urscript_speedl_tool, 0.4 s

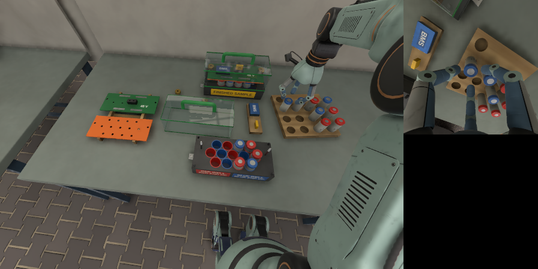R 355 468 452, 0 100 -1, 100 0 3, 45, tips 0 -30 146, 26 15 146, -26 15 146. Base. Camera 1417, 0 86 51, 100 0 0

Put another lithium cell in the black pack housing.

speedl(in_tool([-0.001, 0.001, 0.012, -0.01, 0.01, 0.00]), a=5)
rq_move(179)
set_thumb([0.000, 0.007, 0.001])
set_index([-0.006, -0.003, 0.000])
set_middle([0.006, -0.004, 0.001])
set_base([0.000, 0.000, 0.000])
